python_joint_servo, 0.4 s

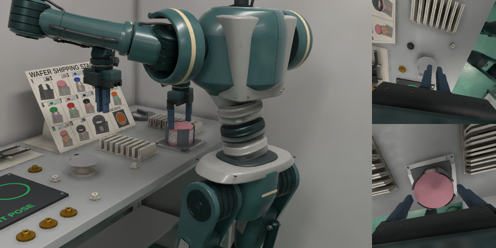R joints 76 34 -95 110 75 -83 -123, 391 -103 87, -1 -1 -100, 35 -94 1, 110. L joints 114 60 -119 128 -86 77 -5, 351 233 193, -1 0 -100, -94 -35 1, 12. Torso joints 485. Base. Camera -782 848 533, 74 -61 -29, -63 -77 4
right.servo_j([1.329, 0.589, -1.666, 1.912, 1.309, -1.441, -2.146])
right.gripper.move(0.110)
left.servo_j([1.982, 1.048, -2.075, 2.238, -1.493, 1.339, -0.080])
left.gripper.move(0.012)
torso.move(0.485)
base.move(0.000, 0.000, 0.000)

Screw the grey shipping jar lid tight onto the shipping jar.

right.servo_j([1.412, 0.605, -1.609, 1.958, 1.409, -1.518, -2.136])
left.servo_j([1.983, 1.048, -2.074, 2.238, -1.491, 1.340, -0.081])
